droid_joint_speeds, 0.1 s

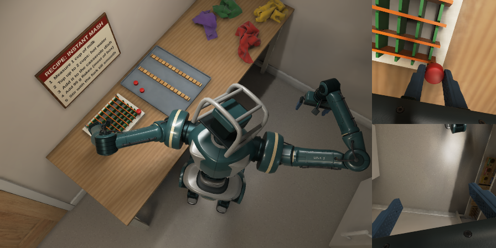R joints 7 115 17 117 124 -98 32, 313 -365 1161, 0 0 -100, 0 100 0, 110. L joints 54 139 -111 104 -67 42 -72, -18 620 875, -1 1 -100, -37 -93 0, 29. Torso joints 402. Base. Camera -414 -3 2379, 38 14 -91, 27 -96 -3

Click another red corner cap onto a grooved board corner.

[0.01, -0.01, -0.01, 0.00, -0.01, -0.01, -0.01, 0.00, 0.02, -0.06, -0.08, -0.01, -0.03, -0.08, 0.03, 1.00, 0.000, 0.000, 0.000, 0.00]
